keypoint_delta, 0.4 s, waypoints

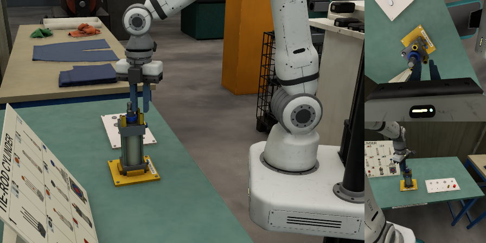R -105 369 977, 0 100 -1, 98 0 -20, 19. Base. Camera 573, 0 39 92, 100 -1 0

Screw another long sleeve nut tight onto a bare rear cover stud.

R500500500509499467491500535
